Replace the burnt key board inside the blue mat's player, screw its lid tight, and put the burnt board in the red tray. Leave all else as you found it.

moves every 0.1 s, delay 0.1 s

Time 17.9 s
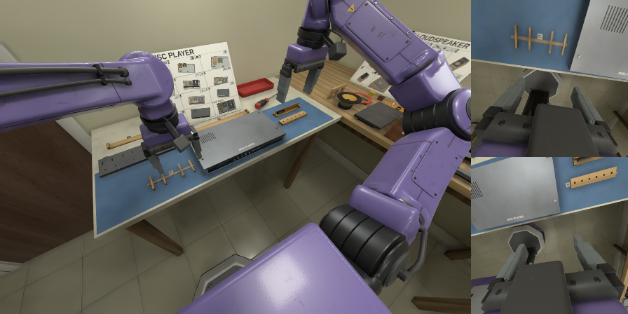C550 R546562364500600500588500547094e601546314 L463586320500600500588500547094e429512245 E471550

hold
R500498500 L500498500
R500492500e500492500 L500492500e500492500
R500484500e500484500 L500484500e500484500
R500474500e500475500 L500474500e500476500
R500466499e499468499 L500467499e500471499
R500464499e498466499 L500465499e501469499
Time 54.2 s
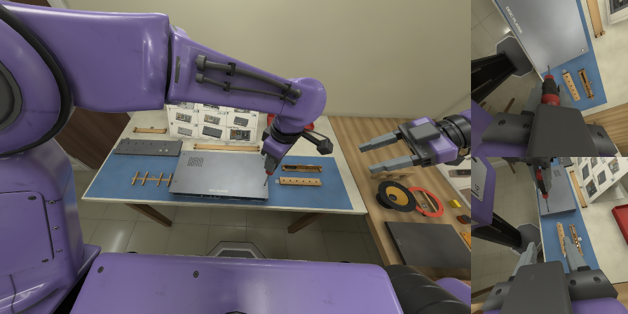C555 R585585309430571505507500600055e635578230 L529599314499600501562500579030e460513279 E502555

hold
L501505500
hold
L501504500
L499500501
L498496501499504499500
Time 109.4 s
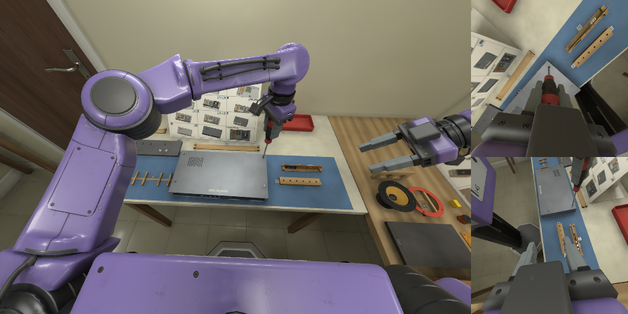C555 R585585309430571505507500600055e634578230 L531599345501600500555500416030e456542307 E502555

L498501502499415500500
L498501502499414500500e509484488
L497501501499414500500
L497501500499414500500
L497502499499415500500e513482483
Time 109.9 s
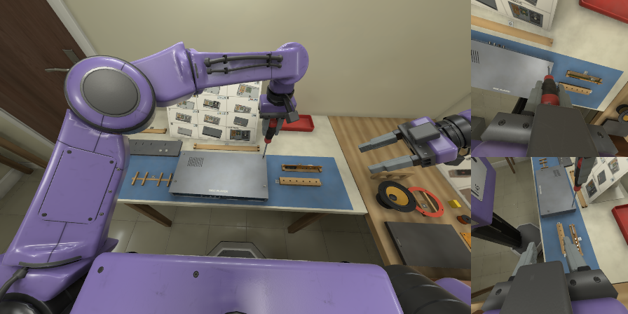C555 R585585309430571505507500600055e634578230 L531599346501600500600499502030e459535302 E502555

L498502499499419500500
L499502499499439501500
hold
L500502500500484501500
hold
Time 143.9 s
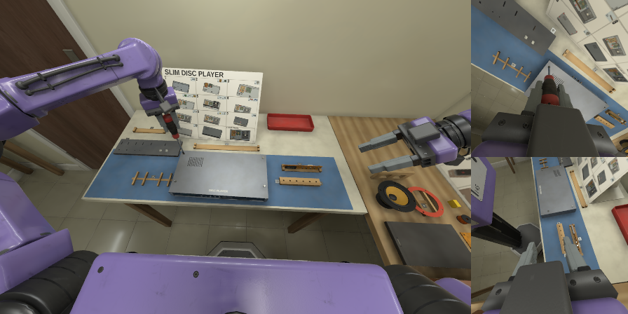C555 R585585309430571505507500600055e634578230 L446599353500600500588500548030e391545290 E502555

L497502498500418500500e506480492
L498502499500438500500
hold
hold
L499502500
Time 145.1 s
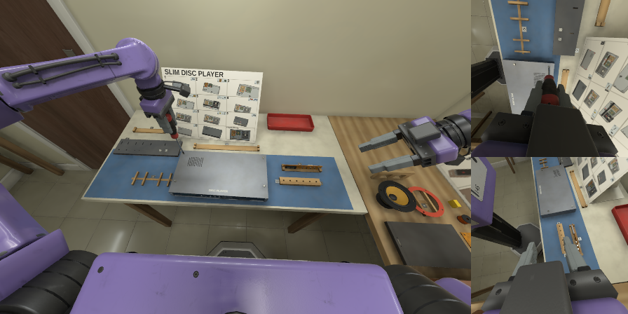C555 R585585309430571505507500600055e634578230 L445599352500600501518499598030e392538287 E502555

L501496502500547500500e496512505
L502497502500567500500e495518508
L503499502500577500500
L503500501500580500500e495521508
L503500500500582500500
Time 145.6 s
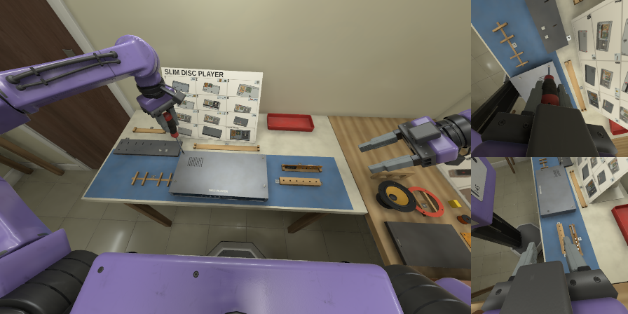C555 R585585309430571505507500600055e634578230 L446598353500600500568499573030e391542288 E502555

L503500499500582500500e496521508
L503499499500582500500
L503500498500582500500e496520506
L503500498501582500500
L502500497501582500500e496519504
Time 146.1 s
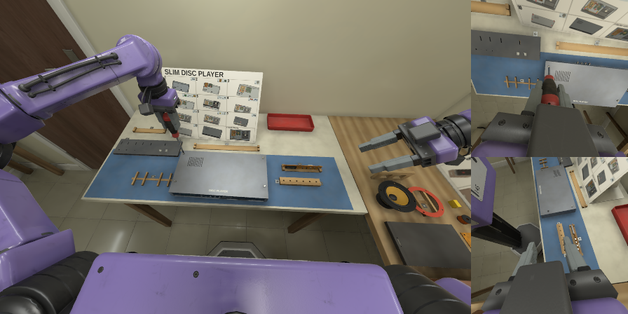C555 R585585309430571505507500600055e634578230 L447598353501600500597499475030e390549291 E502555

L501500497501582500500
L500499496500582501500e497520504
L499500496500582501500e497521504
L499500496500582501500e498520504
L498500497500583500500e498519503
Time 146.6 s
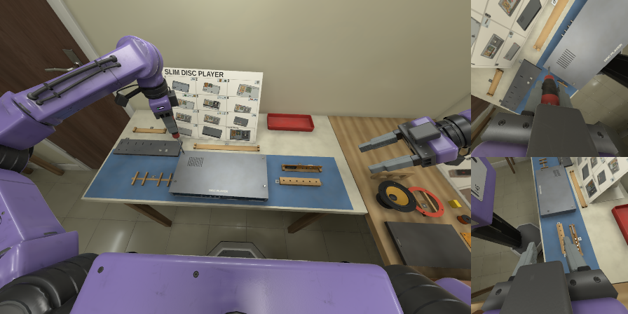C555 R585585309430571505507500600055e634578230 L447598351500600500524500403030e389556293 E502555

L498500498500583500500
L497500498500583500500e498519502
L497500498500582500500
L497500499500582500500e500521503
L496500500500582500500
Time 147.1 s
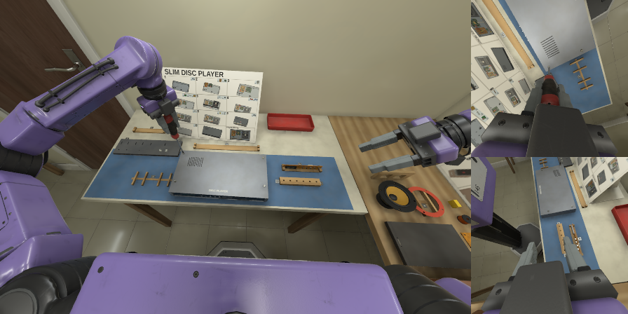C555 R585585309430571505507500600055e634578230 L446598350500600500425500434030e388563294 E502555

L497500501500578500500e502524505
L497503501501558500500
L499506500500531500500
L500507499500491500500
L502504499500458500500
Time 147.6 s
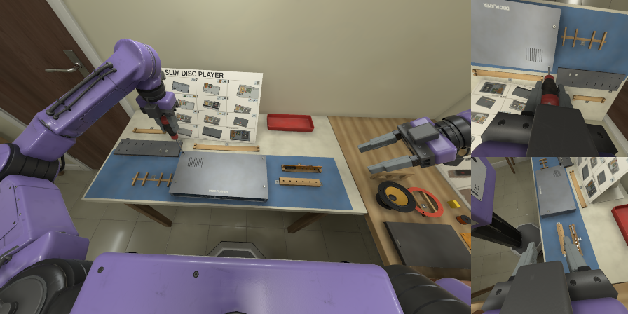C555 R585586309430571505507500600055e634578229 L445599350500600500401500517030e388572295 E502555

L503502499499435500500e498484497
L503502500499423499500
L503502500499419499500
L503502501499417499500e500481497
L503502501499417499500
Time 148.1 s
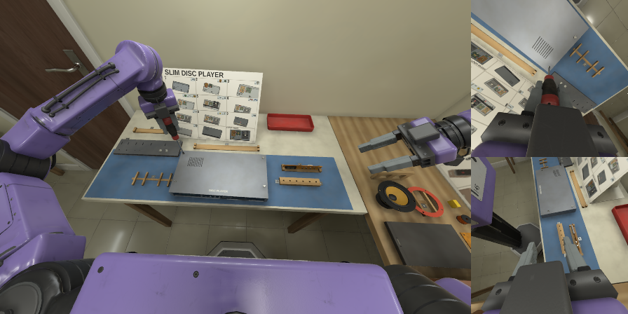C555 R585585309430571505507500600055e634578230 L446599350500600501415500448030e388566294 E502555

L503502502499417499500
L502502503499417499500e502482498
L502502503499416499500
L501502504500416499500e502484497
L500502504500416499500e502482496
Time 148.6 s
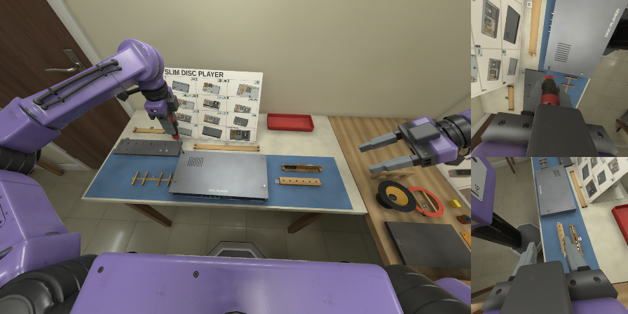C555 R585585309430571505507500600055e634578230 L447599351500600500505500400030e388558293 E502555

L499502504500417499500e502484496
L498502503500417499500e502483496
L498502503500417499500
L497502503500416499500e502482494
L497502502500416499500
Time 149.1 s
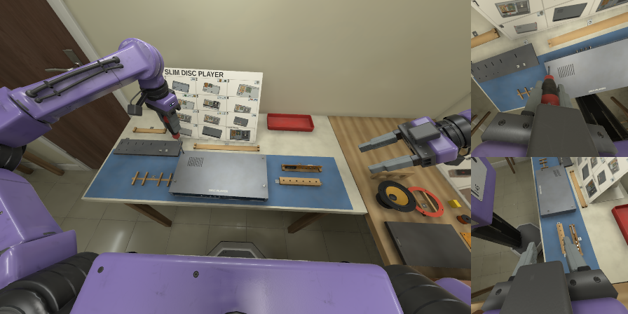C555 R585585309430571505507500600055e634578230 L447599352500600500591500458030e389552292 E502555

L496502502500416499500e503483494
L496502501500417500500e503482493
L496502500500417500500e504482493
L496502499500417500500e504480492
L496502498500420500500e505480492
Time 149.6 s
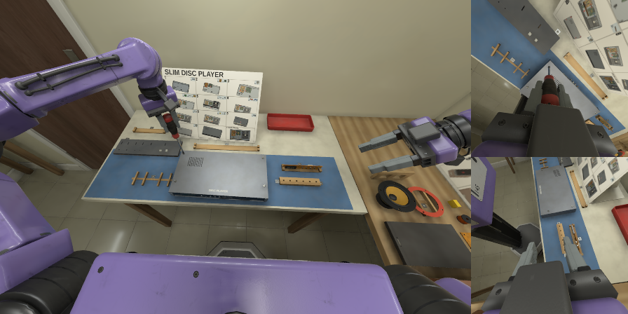C555 R585585309430571505507500600055e634578230 L446599353500600500580500560030e391544289 E502555

L497502499500440500500
hold
L499502500499483500500
L499502500
hold
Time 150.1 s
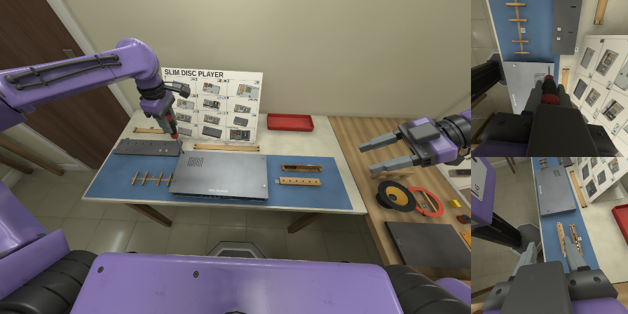C555 R585585309430571505507500600055e634578230 L445599352500600501521499598030e392539287 E502555

L499502500500499500500
hold
hold
L499499500
L499495500500501500500
L499487499500505500500
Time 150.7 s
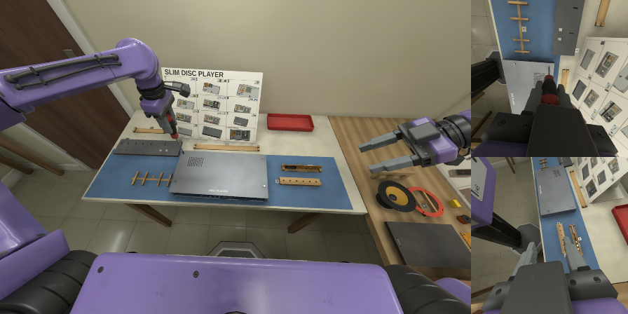C555 R585585309430571505507500600055e634578230 L445599352500600501518499598030e392539287 E502555

L500480498500512500500
L500479494500528500500e497501497
L501482491500544500500e494507498
L501489488500560500500e490514499
L501494487500569500500e488517499
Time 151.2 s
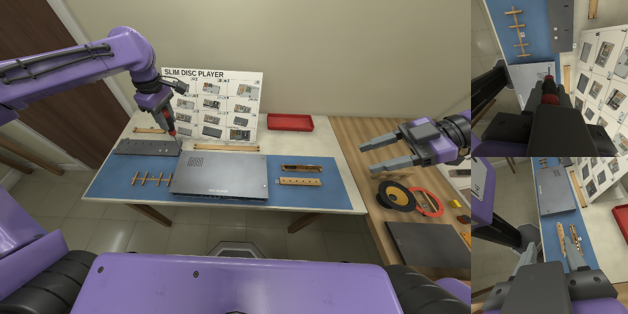C555 R585585309430571505507500600055e634578230 L445593351500600501540499592030e391538286 E502555

L501498485500575501500e488519500
L501499484500577501500e488519499
L501499483500578501500e489519499
L501499483500578500500e490519499
L501499482500578500500e490518498
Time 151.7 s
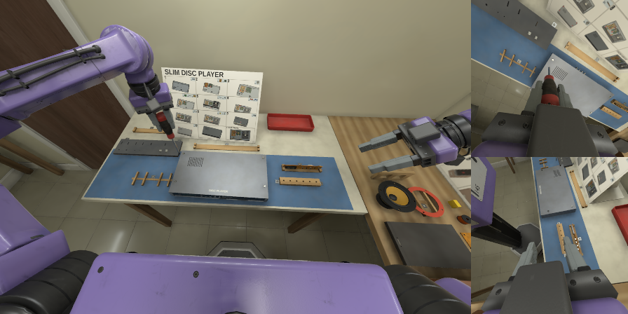C555 R585585309430571505507500600055e634578230 L446592345500600501598500521030e387545286 E502555

L501499481500578500500e490518497
L500499481500578501500e491517497
L500499480500578501500e491517496
L499500480500579501500e492516496
L498500480500579500500e492516495
